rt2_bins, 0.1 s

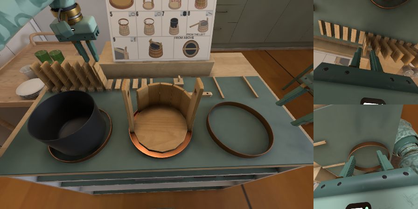R 408 -395 103, 0 33 -94, -100 0 0, 60. L 622 213 157, 6 -4 -100, 0 100 -4, 24. Base. Camera 202 -3 413, 62 -2 -78, -3 -100 0

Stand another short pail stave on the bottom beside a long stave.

0 128 128 128 128 128 128 116 128 128 126 128 128 128 199 128 128 128
